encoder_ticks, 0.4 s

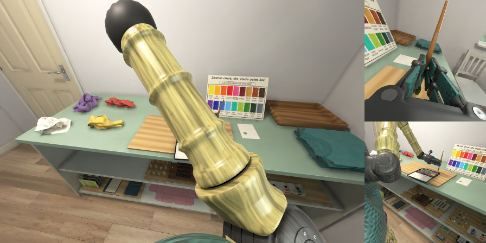R joints 129 -3 -29 110 130 76 148, 487 -606 135, -72 -68 -13, -69 73 -1, 9. Torso joints 528. Base. Head -40 36. Camera 117 -57 572, 62 -52 -59, -64 -77 0
3515,2019,1714,3304,3530,2908,3729,9,528,0,0,2048,1594,2457

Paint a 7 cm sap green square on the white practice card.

3522,2054,1677,3337,3489,2840,3750,0,528,0,0,2048,1594,2457
